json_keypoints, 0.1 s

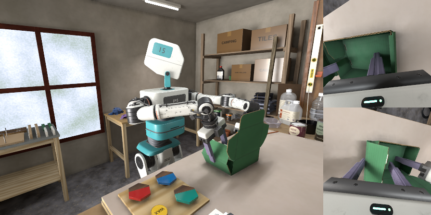R 559 -124 115, 4 39 -92, 11 91 40, 85. L 577 26 52, -4 -34 -94, 11 93 -34, 0. Base. Camera 956 -791 502, -75 62 -22, 64 77 -3
{"right": {"points": [554.2, -171.5, 225.5, 553.5, -172.1, 94.6, 565.0, -76.7, 135.9]}, "left": {"points": [582.5, 66.0, 165.2, 578.5, 35.0, 48.9, 576.3, 16.3, 55.7]}, "base": [0.0, 0.0, 0.000]}

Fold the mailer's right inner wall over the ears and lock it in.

{"right": {"points": [553.6, -183.0, 226.3, 555.2, -168.1, 93.3, 567.1, -69.1, 157.3]}, "left": {"points": [582.9, 64.7, 157.7, 578.2, 34.2, 41.3, 575.9, 15.5, 48.0]}, "base": [-0.2, -0.1, 0.000]}
